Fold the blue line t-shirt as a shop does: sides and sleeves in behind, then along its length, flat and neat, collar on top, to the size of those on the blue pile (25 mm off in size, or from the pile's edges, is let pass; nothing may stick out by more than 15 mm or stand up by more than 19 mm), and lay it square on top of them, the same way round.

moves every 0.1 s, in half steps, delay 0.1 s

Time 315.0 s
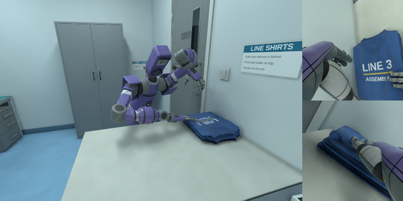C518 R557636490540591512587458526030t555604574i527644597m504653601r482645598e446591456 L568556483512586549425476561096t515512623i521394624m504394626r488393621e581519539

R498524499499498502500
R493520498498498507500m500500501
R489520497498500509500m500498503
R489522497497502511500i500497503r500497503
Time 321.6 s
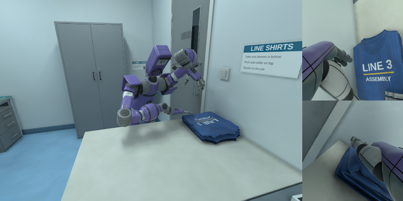C518 R559630509539591512587459527027t555604574i526641600m504650606r482645597e454599458 L568556483512586549425476561096t515512623i521394624m504394626r488393621e581518539

R500518500
R500522500
R500522500
R500522502
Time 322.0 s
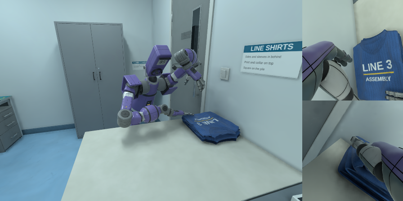C518 R559633509539591512587459527027t555604574i527641600m504650606r482645597e454601459 L568556483512586549425476561096t515512623i521394624m504394626r488393621e581518539

R500522500
R500524500m500500499
R498524500500500502500m500504494
R496522499498500507500i501503496m500501498
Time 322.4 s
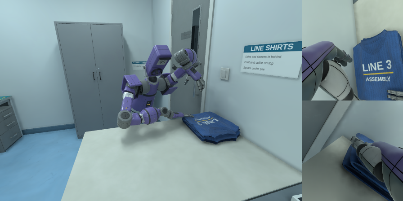C518 R559638510540591512587458527028t555604574i526642598m504651606r482645597e453604461 L568556483512586549425476561096t515512623i521394624m504394626r488393621e581518539

R491524496497500511500i501502497m500501497
R488524495495500514500i501502497m500501497
R486528495496500517500i501502496m500501496r500498503
R485532496497500519500i502501497m501499499r501496505
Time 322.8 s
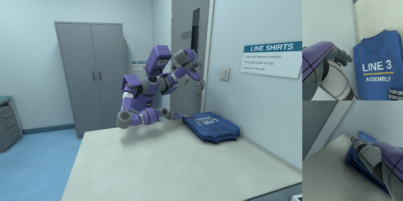C518 R557640509538592511588461528033t555604574i526646594m504657597r482649593e453603460 L568556483512586549424476561096t515512623i521394624m504394626r488393621e581518539

R485532496497502519500i502499499m501496501
R486530495i502497501m501496503
Rm501495506r501490513
Ri502495504m500492510r500487516
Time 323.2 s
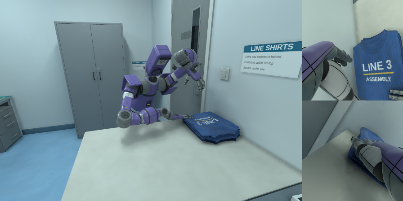C518 R556641509534594510589465528037t555604574i527651587m504661588r482653586e453602460 L569556483512586549424476561096t515512623i521394624m504394626r488393621e581518539

Ri501492509m500492512r501485519
Ri500490512m500489515r501482521
Ri500492512m501490515r501480522
Ri500492512m501489516r501478523
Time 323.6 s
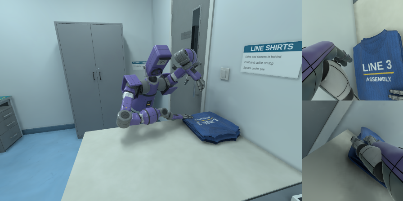C518 R556641509534593509589465528036t555604574i528649587m504661589r482653587e453602460 L568556483512586549424476561096t515512623i521394624m504394626r488393621e581518539

Ri500492511m501488516r501477523
Ri500491511m501488516r501477523
R491530496498502517500i500491511m501485518r501476523
Ri499490512m502483519r501475523
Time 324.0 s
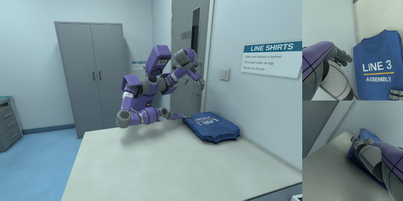C518 R556640509536593509588463528034t555604574i528646592m504659595r482649592e452602460 L568556483512586549424476561096t515512623i521394624m504394626r488393621e581518539

Rm502482519r501474523
Ri499490511m502482519r501474522
Rm502481519r502474522
R489538497i500490510m503481519r502474522
Rm503480519r502474522
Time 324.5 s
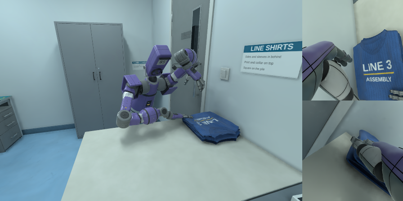C518 R557639509537592509588462529031t555604574i527644596m503656599r482646596e452602460 L568556483512586549424476561096t515512623i521394624m504394626r488393621e581518539

R489538497i500490510r502474522
R495530497502502516500m504480519r502474521
R502522500504502509500i499491509m504479519r502474521
R507516502503502505500
R509508502503502503500i499495505
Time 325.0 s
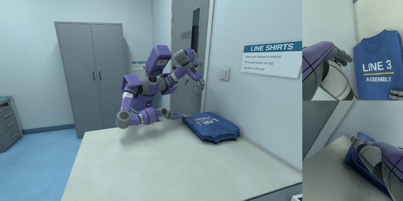C518 R558638509542590511586457528025t555604574i527638602m504649607r482640603e452604461 L568556483512586549425476561096t515512623i521394624m504394626r488393621e581518539

R504496501i499498502m503486511r502481514
R502484500i499500500m503490508r502485510e519476485
R498470500i499502498m502494504r501488508e518466481
R498458500i500506494r500495503e514464482
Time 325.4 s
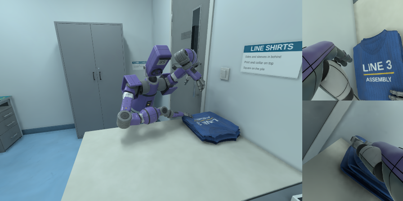C518 R559635509541590512586457527020t555604574i526636604m506640614r484630611e453603460 L569556483512586549425476561096t515512623i521394624m504394626r488393621e581519539

R498454500i501506494m500503497e513466485
R500458500500500502500i501505495m498510492r499511492
R500476500m498510492r499517486
Rm498509491r499516486
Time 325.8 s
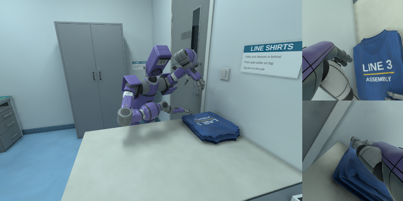C518 R559626509539591512587459527026t556604574i527643597m505646609r483635607e455596457 L568556483512586549425476561096t515512623i521394624m504394626r488393621e581519539

Rm499507493
R500500500r499504496
R497500497
R485500487
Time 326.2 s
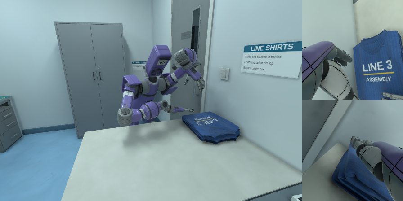C518 R558626509539591512587459527030t555604574i527643597m504653602r482645598e455596457 L568556483512586549425476561096t515512623i521394624m504394626r488393621e581519539

R467500475
R452498464500502498500
R442498457
R437500454
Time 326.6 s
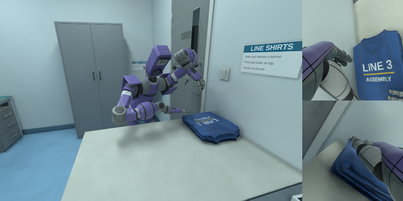C518 R551625504540591511587459526030t555604574i527643597m504653602r482645598e447593457 L568556483512586549425476561096t515512623i521394624m504394626r488393621e581519539

R434500450500502500500
R432500449
R432500449e418438520
R435498452502502500500
